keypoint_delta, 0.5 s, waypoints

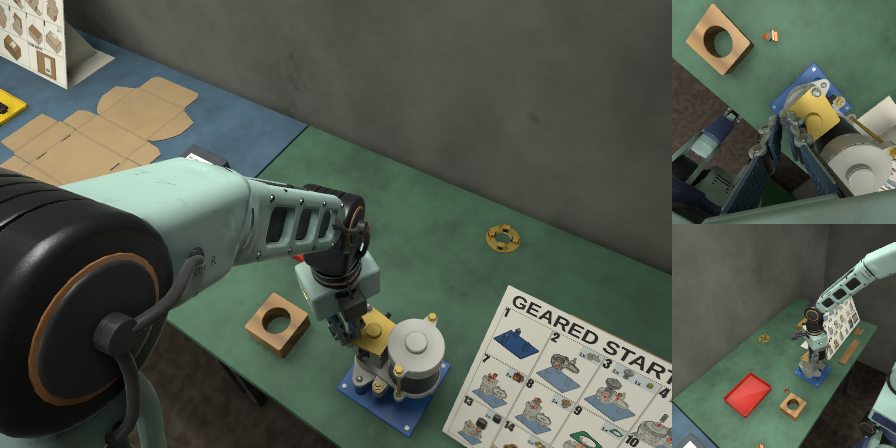R -50 695 326, 0 100 -1, 90 0 43, 10. Base. Camera 1719, -8 79 61, 100 10 0

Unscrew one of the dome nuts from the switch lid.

R500500500528500488471500512 B500500500
